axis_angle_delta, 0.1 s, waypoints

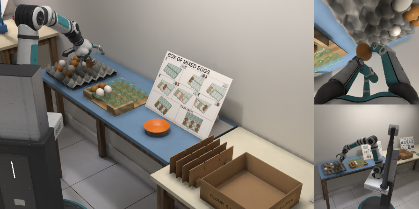R 651 -110 134, 47 -21 -86, 78 -36 51, 104, tips 0 28 100, 27 -8 151, 45 61 146, -45 61 146, -25 -9 151. Base. Camera -1527 -776 1137, 86 12 -50, 14 -99 0

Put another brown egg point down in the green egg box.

position: -3.8 -3.1 -0.5; rotation: -0.01 0.00 1.00 5.4; gripper: 10.3; thumb: 0.0 0.0 0.0; index: -0.6 0.1 -0.2; middle: 0.0 0.1 0.0; ring: 0.0 0.1 0.0; little: 0.7 0.1 -0.2
base: -0.1 0.0 0.0
